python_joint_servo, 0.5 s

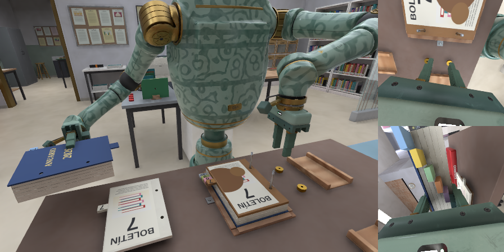R joints -46 12 52 89 -51 75 -47, 159 -544 123, 100 8 -2, -2 -1 -100, 48. L joints 91 13 -110 105 104 -84 -164, 370 11 123, 1 0 -100, -98 22 -1, 38. Torso joints 380. Base. Camera 713 -401 403, -86 33 -40, 37 93 -3
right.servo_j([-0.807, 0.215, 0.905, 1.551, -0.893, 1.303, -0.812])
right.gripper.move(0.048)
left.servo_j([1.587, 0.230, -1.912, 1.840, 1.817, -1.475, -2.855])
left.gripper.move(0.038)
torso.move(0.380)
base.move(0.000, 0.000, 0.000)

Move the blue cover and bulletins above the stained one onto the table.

right.servo_j([-0.639, 0.267, 0.896, 1.111, -0.882, 1.495, -1.077])
right.gripper.move(0.039)
left.servo_j([1.587, 0.234, -1.913, 1.844, 1.814, -1.473, -2.855])
